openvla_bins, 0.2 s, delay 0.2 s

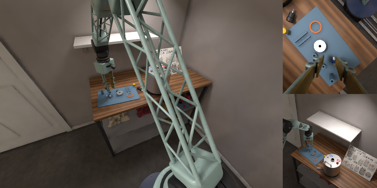R -261 -55 898, 1 76 65, -50 57 -66, 46. Camera 658, 0 -75 -66

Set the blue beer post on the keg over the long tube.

123 136 132 128 120 121 66
